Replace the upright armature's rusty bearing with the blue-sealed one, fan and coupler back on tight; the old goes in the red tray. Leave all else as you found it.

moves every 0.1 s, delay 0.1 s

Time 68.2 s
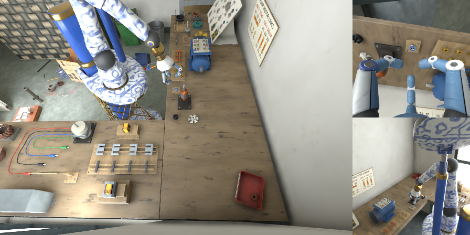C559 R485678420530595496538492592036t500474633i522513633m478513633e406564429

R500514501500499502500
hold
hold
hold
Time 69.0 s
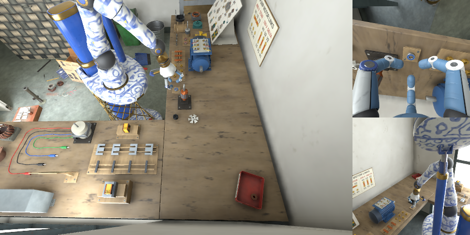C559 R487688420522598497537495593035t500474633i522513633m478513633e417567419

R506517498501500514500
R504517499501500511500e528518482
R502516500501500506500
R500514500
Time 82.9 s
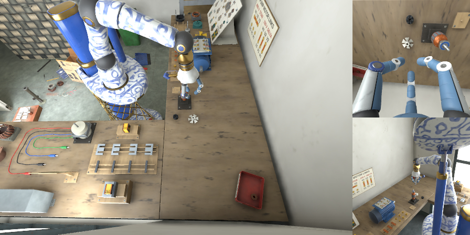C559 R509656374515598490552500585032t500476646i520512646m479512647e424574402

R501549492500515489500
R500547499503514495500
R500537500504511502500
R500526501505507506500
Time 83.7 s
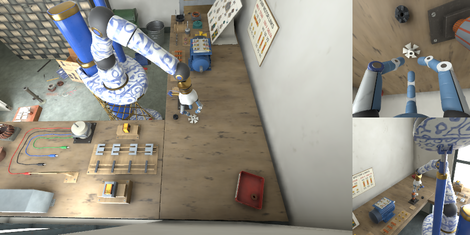C559 R510683369520598489575492566033t500475646i521512646m479512647e431580396

R503508498503503505500
R506516496506506510500
R507525495508508512500
R505529496507508512500
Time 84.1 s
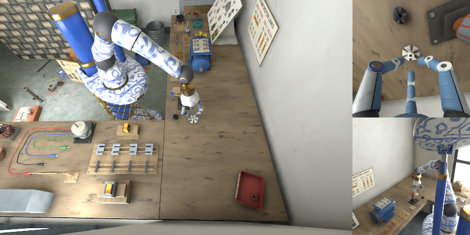C559 R511686368512599493578495563033t500475646i521512646m479512647e436585393

R503524498504505507500
R501517500
R499510500500500500500
R499505500
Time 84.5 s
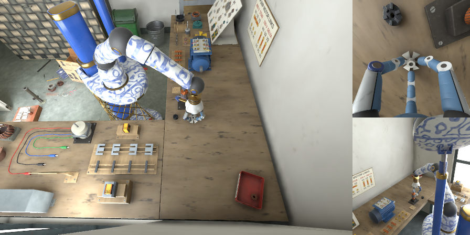C559 R513696367500600500583500556033t500475646i521512646m479512647e444595389

R500502500
hold
hold
R500502500500499500500t500504500i496498500m504498500
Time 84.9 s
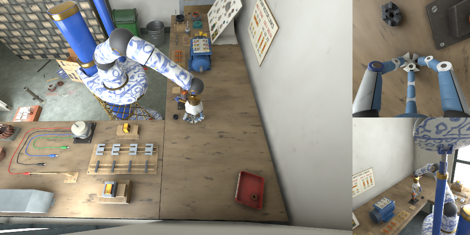C559 R512698367500600500583500556033t500475646i521512646m479512646e445595389

hold
Rt500504500i496498500m504498500
Rt500504500i495498500m503498500
Rt500504500i496498500m503498500
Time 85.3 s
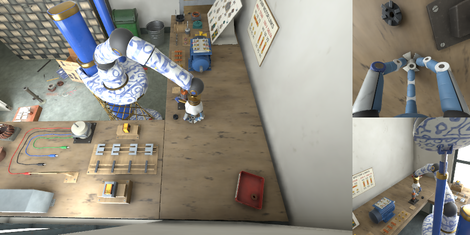C559 R512699367500600500582500557025t500479646i518510647m483510646e445595389

Rt500504500i496497500m504498500
Rt500504500i496497500
Rt500504501i495497500m504498501
Rt500499500i494497499m500501500
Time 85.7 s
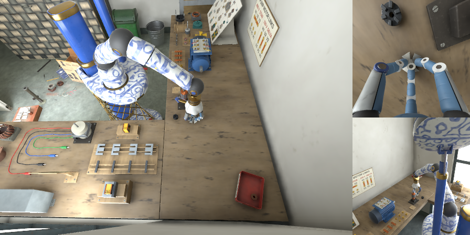C559 R512698367500600500582500557018t500484647i515509647m485508647e445596389

R500499500i493496499
R500490500t500504498i495497497m504498498
R500478500t500508497i492495495m509495496
R499465500498500497500t500510497i493495495m510493496
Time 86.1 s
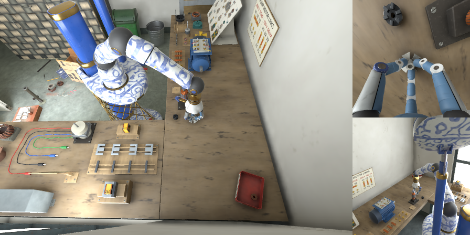C559 R513697367500600500582500557016t500482647i512507648m485509647e444595389

R499456500496500493500i492495495
R498452501494500489500
R498451501492500485500
R498451502492500485500
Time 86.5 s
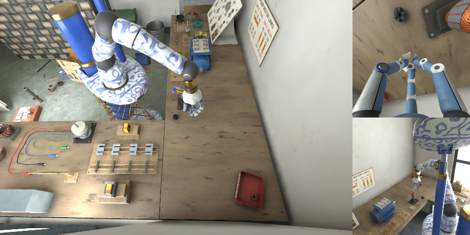C559 R512679367510599494582495557014t500484647i512507647m487508647e435584395

R497452506494500488500
R494457516
R489465527501500500500
R487479537505500507500t500509496m509492495
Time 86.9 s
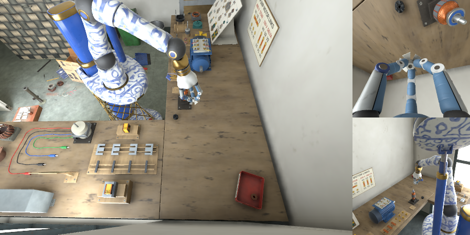C559 R510656372527595485580486558014t500484647i512507647m487508647e421572406

R485491542507500513500t500510495i491494495m510492494
R486498542509500516500t500511495m511491493
R486502540509501517500i490493494m512491493
R490508527506500513500
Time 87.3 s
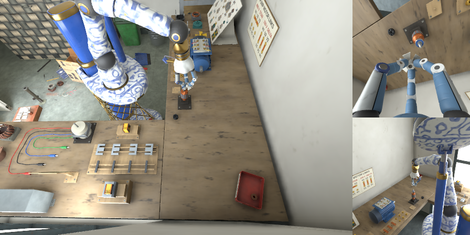C559 R504652390510599495582495556014t500485647i512507647m487508647e420570412

R495512513504500507500m511491493
R498510505
R499507502
R500503501500500501500
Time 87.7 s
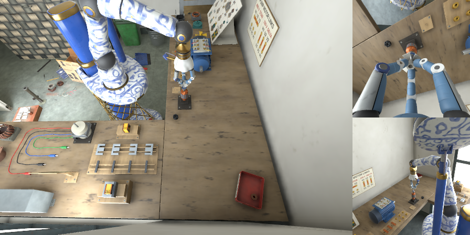C559 R501656396501600500583499556014t500484647i512507647m487508647e424571411

hold
R500500499
hold
R500500500
R500503501
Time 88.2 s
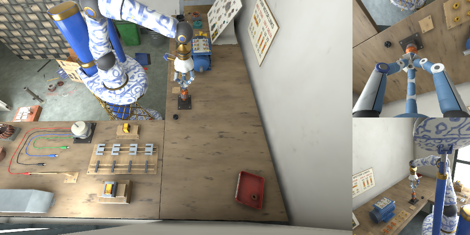C559 R501656396500600500583500556014t500484647i512507647m487508647e424572411

R500506501t500511495i490493495m510490494
R500509501
R500511501
R500512500e502503494
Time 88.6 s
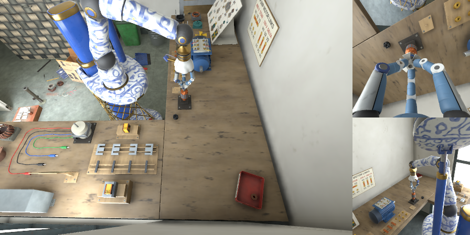C559 R501659397500600500583500556014t500484647i512507647m487508647e425572410

R500511500
R500508499
R500505499
R500503499
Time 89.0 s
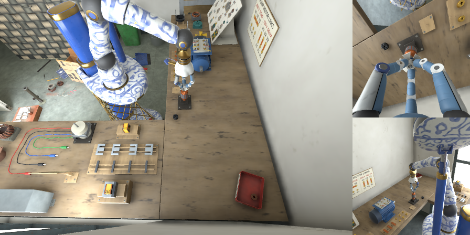C559 R501664397500600500583500556014t500484647i512507647m487508647e426573408

hold
Rt500512494i491493495m510490493
hold
Rt500509496i493495496m508492495
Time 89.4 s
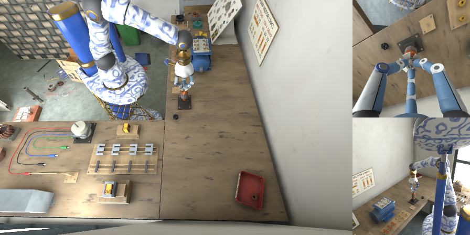C559 R501664397500600500583500556013t500484647i512507647m487508647e426573408

R500500499500499500500t500503499i498498499m503497499
R500499499t500499500i501500500m499500500
R500499500500499500500t500499500i501501500m499501500
Rt500498500i501501500m498501500
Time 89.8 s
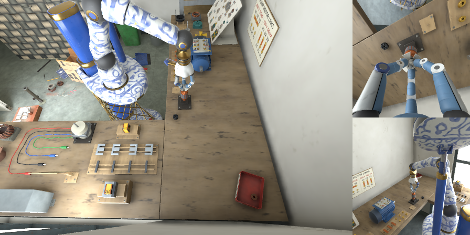C559 R501664397500600500582500557015t500483647i513508647m487508647e426573408

Rt500498500i502501500m498501500
R500498500t500495500i506503500m495502500
R500489500t500490499i510505499m491505500
R499479499t500491499i510506499m491505500
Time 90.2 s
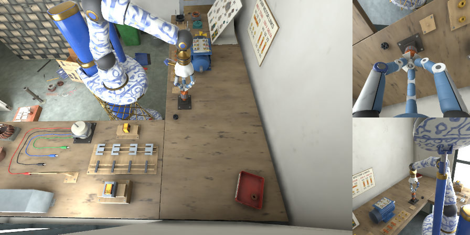C559 R501664397500600500582500557021t500480648i515509647m484510647e426573408

R495475494499499499500
R491478488498497498500i504502500
R486487481496493495500
R481496476494489492500
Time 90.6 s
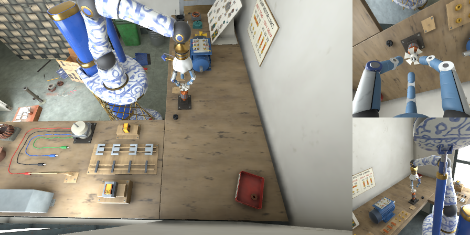C559 R499654394502600498581499559041t500471647i525514647m476514647e421570411

R478500475492486491500
R478502475491483490500
R480507476491480492500
R482513477490480495500
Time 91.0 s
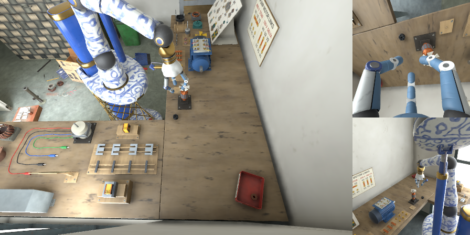C559 R491654383517598489566497575042t500471647i525514647m475515647e409566419

R486521481491480498500
R489527487493480501500
R494530493494481502500
R497532497494481503500
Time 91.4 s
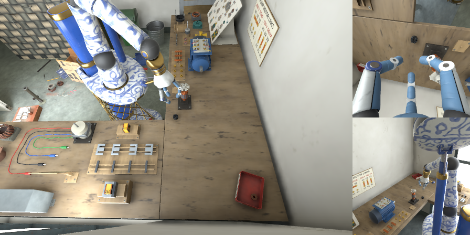C559 R485662374525595484540505592042t500471647i525514647m475515647e406565420

R499533499495483503500
R500533500496487503500
R500528501498491502500
R500522501499495502500
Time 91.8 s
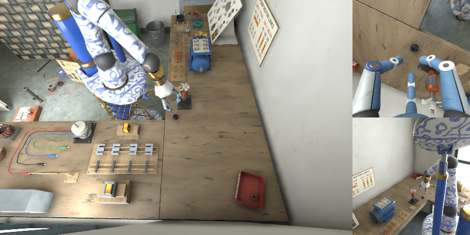C559 R484677373525595483515513598042t500471647i525514647m475515647e411567412

R500512500500498501500
hold
R499500500
hold
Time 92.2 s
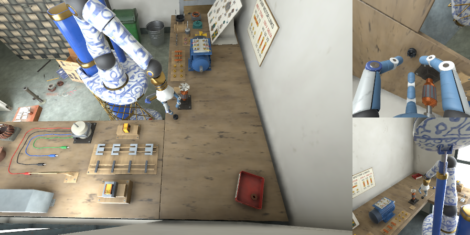C559 R484683373524596484510514599042t500471647i525514647m475515647e413569408

R501501499
R504506497502500503500
R507512495504500507500
R508516494507500511500
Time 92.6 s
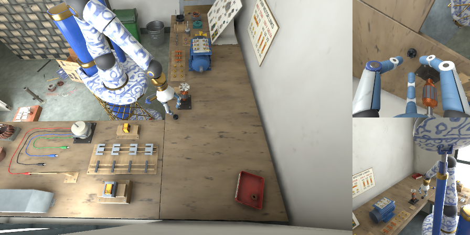C559 R485684373523596485510513599042t500471647i525514647m475515647e415570406

R508517495509500513500
R507519496508500512500
R504519497506500510500
R502517499504500506500
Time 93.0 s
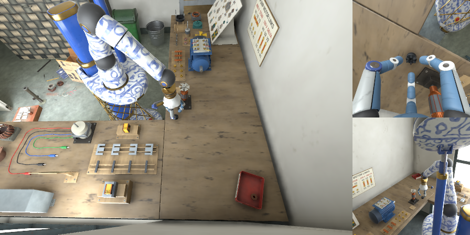C559 R487691371507600495509504600042t500471647i525514647m475515647e425578395

R501515500
R500511500
R500506500
hold
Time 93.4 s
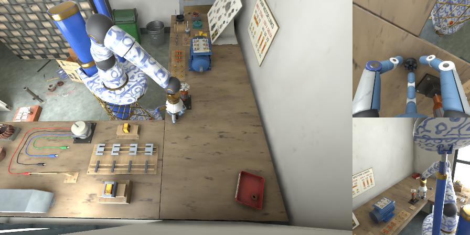C559 R488699371500600500509500600042t500471647i525514647m475515647e429583390

hold
hold
R499500500500499500500t500505500i496498500m505497500
hold
Rt500505500i496498500m505497500
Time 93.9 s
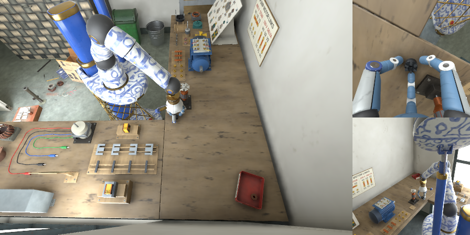C559 R488700371500600500508500600040t500472647i525514647m476514647e429583390

Rt500505500i496497500m505497500
Rt500505500i496498500m505497500
Rt500505500i496497500m505497500
Rt500499500i495498500m501499499
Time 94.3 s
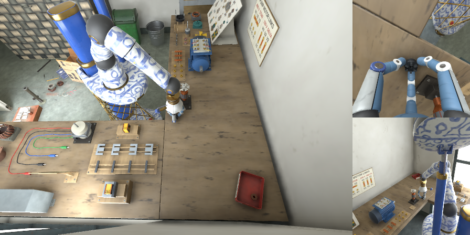C559 R488700371500600500508500600028t500478647i520511647m481511647e429583390

R499499500t500503499i496498499m505497498
R500488500t500510495i489494494m513492493
R500474500499499499500t500517493i483490490m520488489
R500460500496494495500t500513494i487492492m516490491
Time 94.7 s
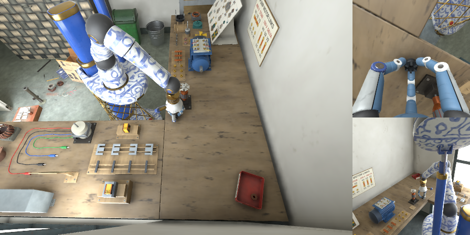C559 R488699371500600500508500600026t500478647i518510647m482511647e428582391

R499450500493488492500m515491492
R498447501490481489500t500513494i486492492m516490491
R499447502487474487500t500514493i484490491m518489490
R501447506487470491500t500516493i482489490m519488489
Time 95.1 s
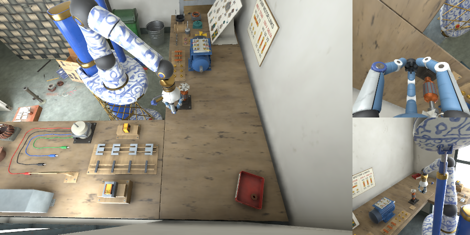C559 R488677371513599491490510599024t500480646i517510646m483510647e416572402

R505451512490468498500t500517492i481489489m520487488
R515463525495467506500
R522476537500468513500i481488489
R526488543504471517500
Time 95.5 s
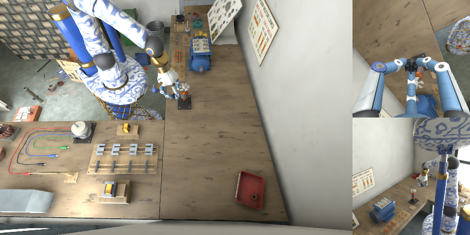C559 R491656377524596486447525581023t500480646i517510646m483510646e407566416

R524498541507476518500
R518507531507484514500
R511513517504492507500
R504511508502497503500
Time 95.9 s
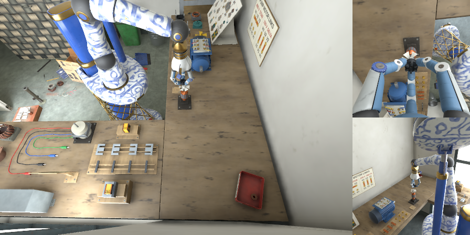C559 R500654394502600498418503557023t500480646i517510646m483510646e420572405

R501507502
R500503500
R499500500500500499500
hold
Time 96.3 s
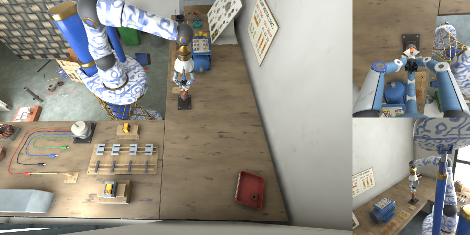C559 R501658396499600500416500555023t500480646i517510646m483510646e423574402

R500500500
hold
hold
R500501500
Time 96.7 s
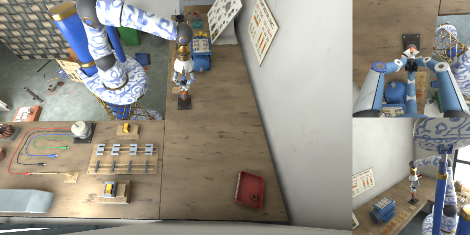C559 R501658396500600500416500555023t500480646i517510646m483510646e423574403

R500503500
R500505500
R500505500i482487489
R500505500
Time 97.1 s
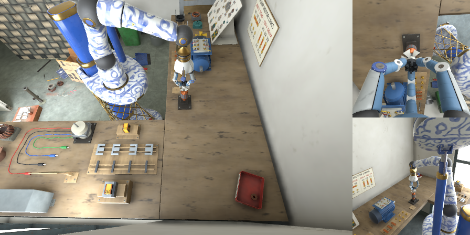C559 R501659396500600500416500555023t500480646i517510646m483510646e423574402

R500505500
R500505499
R500506499
R500500499
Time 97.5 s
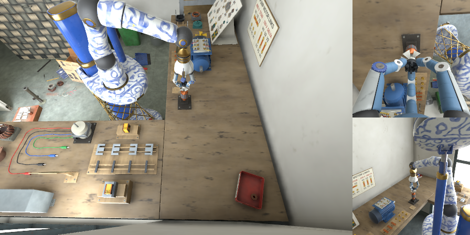C559 R501661396501600500416501555023t500481646i517510646m484510646e423574402

R500499499
hold
hold
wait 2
R500501499500505500500t500515493i483487490m518488489
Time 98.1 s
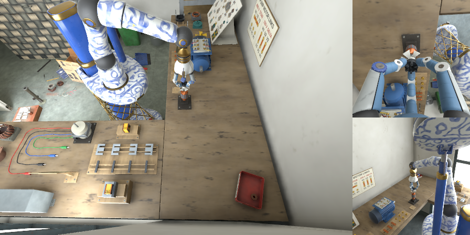C559 R501661396500600500416500555023t500481646i517510646m484510646e423574402

R500501499500513500500
R500501499500523500500t500514494i484488491m517488491
R500501499500533500500i484490491m516487491
R500501499500544501500m515486491
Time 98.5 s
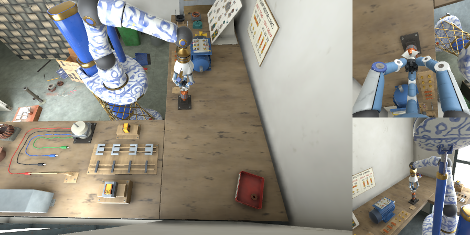C559 R501661396501600500433500574023t500480646i518508646m485512646e423574403

R500501499500551501500i484491492
R500501499500554500500i484492492m514486491
R500501499500555500500
R500501499500555500500
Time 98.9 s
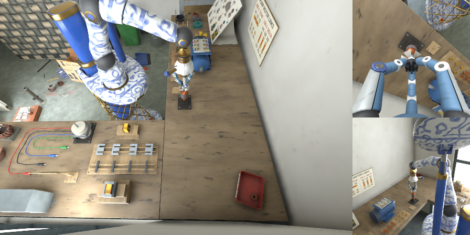C559 R501661396500600500503500600023t500480646i518509646m484511646e425573407

R500501499500555500500
R500501499500554500500
R500501499500555500500
R500501500500555500500
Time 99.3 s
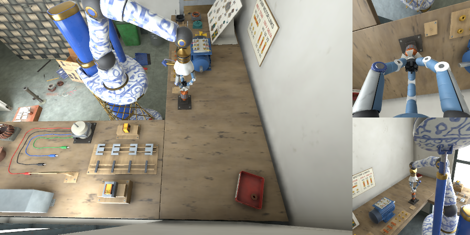C559 R501661396500600500576500565023t500480646i518509646m484511646e425572411

R500501499500555501500
R500501499500554500500t500513494m513486492
R500501499500554500500
R500501500500555500500
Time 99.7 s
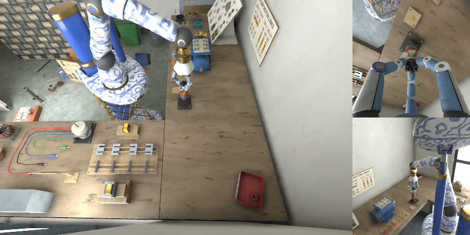C559 R501661396500600500599500489023t500480646i518509646m484510646e426571414

R500502499500555500500
R500501499500555500500
R500501499500555500500t500514494m514489492
R500502500500554500500
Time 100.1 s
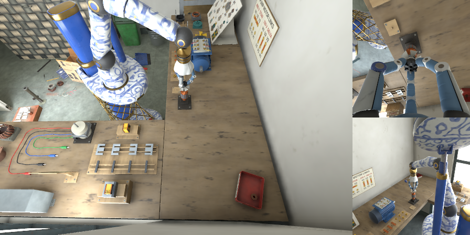C559 R501661396500600500559500419023t500479647i517509646m483508646e427571417

R500502500500554500500
R500501500499554500500
R500501500499554500500
R500502500500555500500
